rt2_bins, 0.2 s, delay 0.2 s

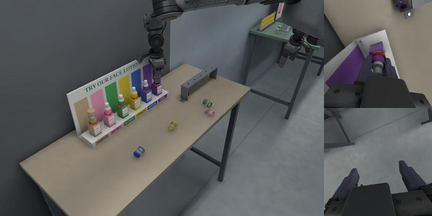R 299 -238 933, 19 -6 -98, 25 -96 11, 94. L 409 505 936, 0 0 -100, -100 7 0, 29. Base. Camera -647 919 1611, 73 -31 -60, -39 -92 0

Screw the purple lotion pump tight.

0 128 128 128 128 128 128 0 128 128 128 128 127 128 136 128 128 128
